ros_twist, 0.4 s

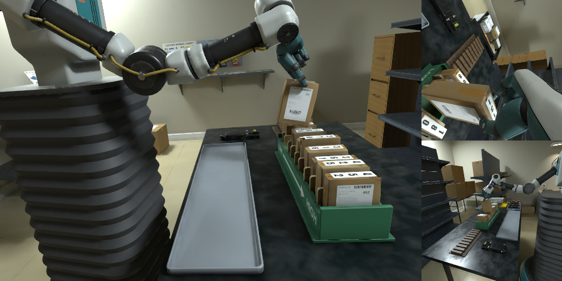R 608 115 1001, 50 10 -86, -17 98 1, 20, tips 15 23 124, 15 71 125, 7 45 63, -10 42 56, -22 42 51. Base. Camera 560 -662 1093, -26 91 -31, 97 25 -9

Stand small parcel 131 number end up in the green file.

twist: {linear: {x: 0.042, y: 0.006, z: -0.091}, angular: {x: 0.03, y: -0.03, z: 0.00}}
gripper: {position: 0.004}
thumb: {thumb_x: 0.000, thumb_y: 0.000, thumb_z: 0.000}
index: {index_x: 0.000, index_y: 0.000, index_z: 0.000}
middle: {middle_x: 0.000, middle_y: 0.000, middle_z: 0.000}
ring: {ring_x: 0.000, ring_y: 0.000, ring_z: 0.000}
little: {little_x: 0.000, little_y: 0.000, little_z: 0.000}
cmd_vel: {linear: {x: 0.000, y: 0.000}, angular: {z: 0.000}}
